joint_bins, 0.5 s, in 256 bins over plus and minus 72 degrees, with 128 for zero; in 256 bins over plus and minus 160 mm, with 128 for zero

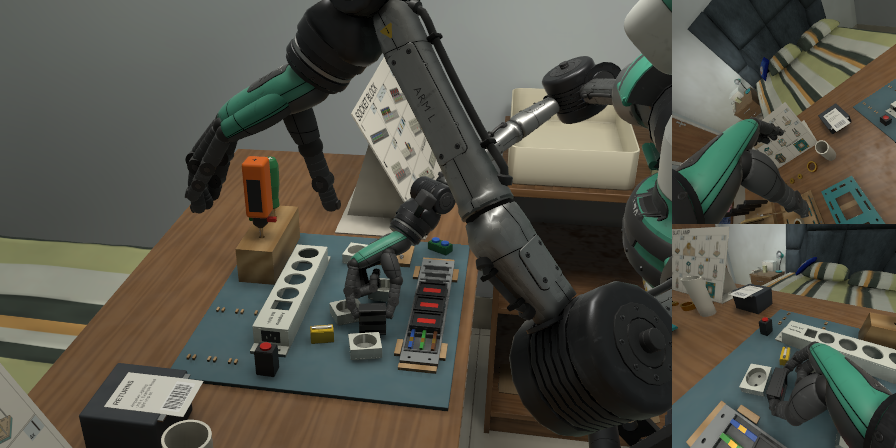R joints 67 65 -92 107 74 -19 46, 476 -137 53, -9 58 -81, 99 16 0, 23, tips 15 20 124, 15 72 125, 6 44 64, -10 41 57, -21 40 52. L joints 94 57 -44 98 72 -105 31, 497 299 462, 0 -1 -100, -100 0 0, 96, tips 15 12 123, 21 -106 124, 4 -106 125, -13 -107 122, -28 -104 102. Torso joints 299. Base. Camera 286 948 775, 20 -87 -45, -98 -20 -3

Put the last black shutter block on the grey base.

139 114 132 138 86 81 159 23 128 128 128 128 128 128 128 129 127 127 130 127 128 129 127 128 128 128 128 128 128 128 255 128 128 128 128 128 128 128 128 128 128 128 128 128 128 128 127 128 128 128
